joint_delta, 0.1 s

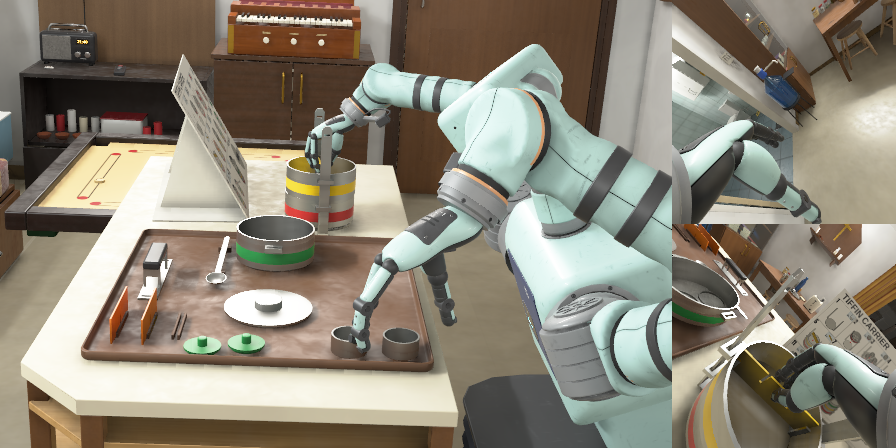R joints 97 128 -85 79 155 -66 -22, 454 -639 112, 9 3 -100, 99 11 10, 0, tips 10 33 104, 20 43 105, 3 43 105. L joints 87 137 -28 116 144 -110 84, 386 429 268, 0 0 -100, -87 -50 0, 81, tips 13 10 103, 18 -89 104, 3 -90 105. Torso joints 83. Base. Camera 480 1230 640, -3 -94 -33, -100 2 5

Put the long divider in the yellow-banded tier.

R503499482506500517486500t500522489i497491496m501489493 L500500499501499501500500
